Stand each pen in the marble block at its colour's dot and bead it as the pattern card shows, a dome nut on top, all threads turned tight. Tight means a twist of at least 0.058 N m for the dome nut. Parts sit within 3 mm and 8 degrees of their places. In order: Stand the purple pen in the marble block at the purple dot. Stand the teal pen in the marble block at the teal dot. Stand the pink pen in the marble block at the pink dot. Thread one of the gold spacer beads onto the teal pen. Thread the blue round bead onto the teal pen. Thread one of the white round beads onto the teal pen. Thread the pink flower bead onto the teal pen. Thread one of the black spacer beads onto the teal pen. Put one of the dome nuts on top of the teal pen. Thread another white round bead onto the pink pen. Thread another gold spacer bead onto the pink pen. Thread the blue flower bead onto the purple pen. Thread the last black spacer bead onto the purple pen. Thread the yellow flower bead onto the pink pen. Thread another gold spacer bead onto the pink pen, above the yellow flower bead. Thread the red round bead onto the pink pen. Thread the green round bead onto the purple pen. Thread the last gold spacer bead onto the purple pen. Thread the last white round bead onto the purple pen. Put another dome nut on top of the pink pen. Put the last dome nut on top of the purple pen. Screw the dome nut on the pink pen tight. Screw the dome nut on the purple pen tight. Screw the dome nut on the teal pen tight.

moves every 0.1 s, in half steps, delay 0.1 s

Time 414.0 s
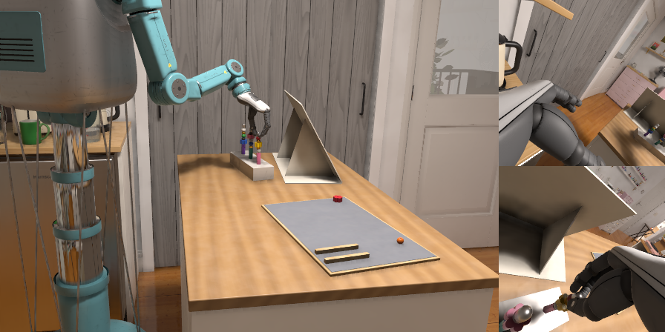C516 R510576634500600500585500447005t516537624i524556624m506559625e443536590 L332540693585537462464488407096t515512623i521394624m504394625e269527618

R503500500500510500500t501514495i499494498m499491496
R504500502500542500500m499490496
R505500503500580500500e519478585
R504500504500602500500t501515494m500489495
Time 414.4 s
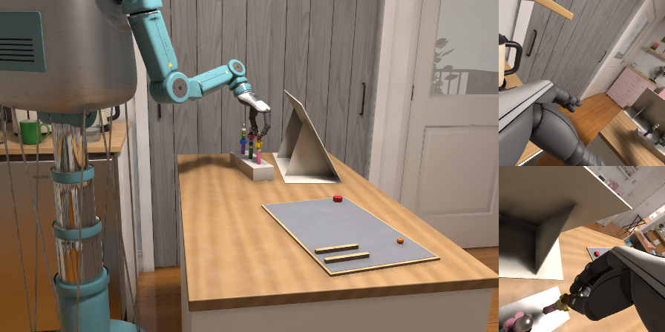C516 R511576634499600500571500430003t516539623i523554624m506559625e445534600 L332540692585537462464488407096t515512623i521394624m504394625e269527618

R504498502500606500500t501516494m500488495
R499498501500572500500t502518493i499496498m500487494
R499498501500530500500t504518493m499486494
Rt505516494i499497499m499487494
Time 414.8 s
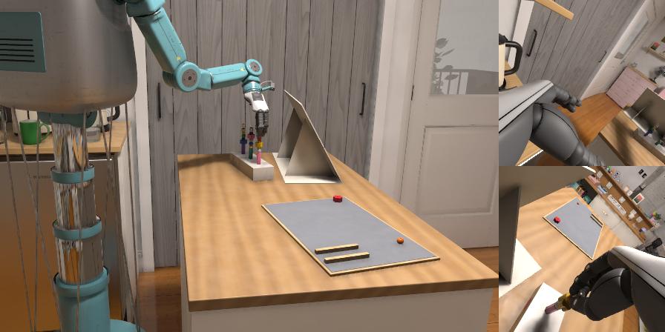C516 R511576634499600500518500402002t513539623i523552623m507560626e450527614 L332540693585537462464488407096t515512623i521394624m504394625e269527618

Rt504511496i499500500m499489495
R500498500t505513496i499499500m499488495
Rt503509497m500491496
R500498500500496500500t501502499i500499499m500498499
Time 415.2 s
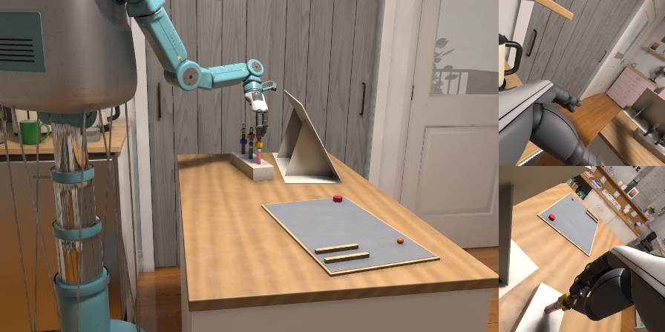C516 R511576634499600500517500401002t513539623i523553624m506560626e450527614 L332540693585537462464488407096t515512623i521394624m504394625e269527618

R500498500500494500500t500499500i500500499m501501500
R500500500500494500500t500499500i500501500m500501500
R499500499500484500500t500499500i500502500m500502500
R499500499500458500500t500498500i500503501m500502500
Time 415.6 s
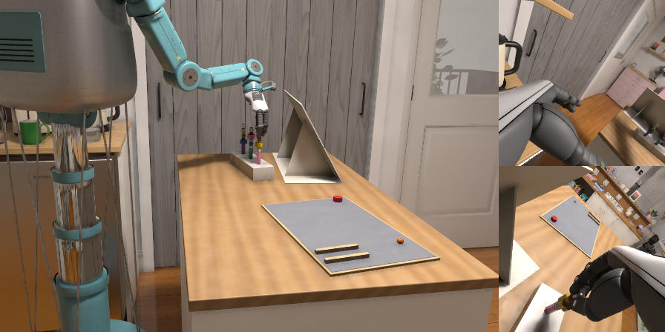C516 R511576634499600500522500402006t513537624i523554624m506562626e449528612 L332540693585537462464488407096t515512623i521394624m504394625e269527618

R499500499500434500500t501494500i500507501m500504499
R499500499500424500500t501493500i500509501m500503499e478532426
R499500499500424500500m500500499
R499500499500424500500t501497501i500504501
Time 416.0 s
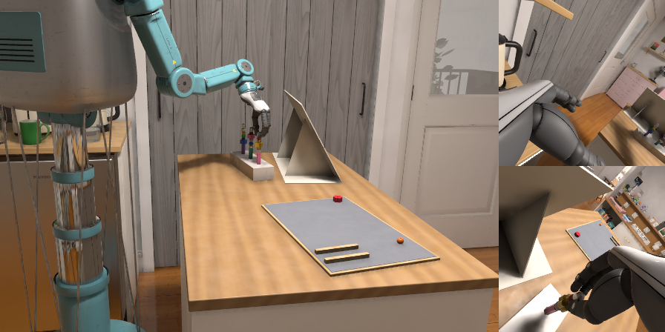C516 R511576634499600500564500423017t514532624i523561624m506566625e445535598 L332540693585537462464488407096t515512623i521394624m504394625e269527618

R499500499500432500500e504512417
R499500499500462500500
R500500500501488501500
hold
